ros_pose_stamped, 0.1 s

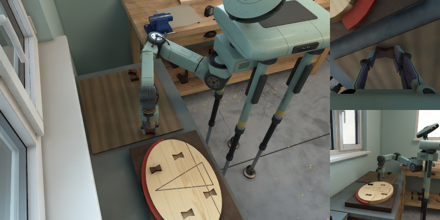R 610 103 41, -1 0 -100, 95 -33 -1, 45. Base. Camera 777 874 1097, -20 -62 -76, -96 29 1
pose: {position: {x: 0.6096, y: 0.1028, z: 0.0407}, orientation: {x: -0.814, y: -0.581, z: 0.003, w: 0.004}}
gripper: {position: 0.0448}
base: {forward: 0.0000, left: 0.0000, turn_left: 0.000}

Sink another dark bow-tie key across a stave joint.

pose: {position: {x: 0.6096, y: 0.1028, z: 0.0442}, orientation: {x: -0.814, y: -0.581, z: 0.002, w: 0.004}}
gripper: {position: 0.0350}
base: {forward: 0.0002, left: 0.0000, turn_left: 0.000}
